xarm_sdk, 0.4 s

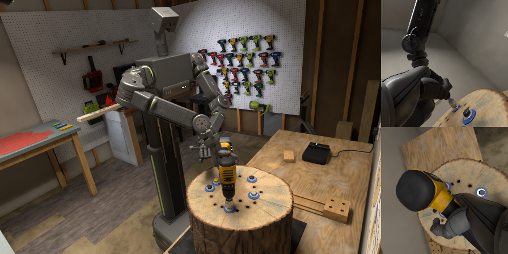R 680 -233 1096, 81 44 -38, -18 -43 -89, 8, tips 26 26 95, 20 56 85, 4 36 75, -8 29 69, -25 43 67. L 513 -231 1040, 56 -59 -58, -37 44 -82, 0, tips 29 -55 86, 17 -35 54, 5 -34 54, -8 -32 49, -19 -32 46. Base. Camera 1113 -818 1566, -69 62 -38, 70 71 -12
right.set_servo_cartesian([680.0, -233.0, 1095.6, -113.3, -15.4, -54.7])
right.set_gripper_position(81)
right.move_thumb(26.0, 25.5, 95.0)
right.move_index(20.1, 55.5, 85.4)
right.move_middle(4.3, 36.1, 74.7)
right.move_ring(-8.0, 28.9, 69.3)
right.move_little(-25.3, 42.6, 67.2)
left.set_servo_cartesian([513.4, -230.6, 1039.6, -125.2, 1.5, -137.4])
left.set_gripper_position(0)
left.move_thumb(29.0, -54.7, 85.9)
left.move_index(17.3, -35.0, 53.6)
left.move_middle(4.9, -33.6, 54.0)
left.move_ring(-8.3, -31.9, 49.3)
left.move_little(-19.0, -32.0, 46.2)
base.move(0.0, 0.0, 0.0)

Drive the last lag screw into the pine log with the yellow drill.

right.set_servo_cartesian([676.3, -236.4, 1099.3, -113.7, -14.6, -55.5])
right.set_gripper_position(0)
right.move_thumb(25.0, 69.8, 71.6)
right.move_index(15.2, 38.3, 42.5)
right.move_middle(4.2, 37.1, 41.5)
right.move_ring(-9.0, 33.9, 38.3)
right.move_little(-18.4, 32.8, 38.0)
left.set_servo_cartesian([513.2, -229.9, 1041.2, -124.8, -0.1, -138.4])
left.move_thumb(28.6, -55.2, 85.6)
left.move_index(17.4, -34.9, 53.6)
left.move_middle(4.9, -33.7, 53.9)
left.move_ring(-8.3, -31.8, 49.7)
left.move_little(-19.3, -31.5, 46.5)
base.move(-0.1, -0.1, 0.0)
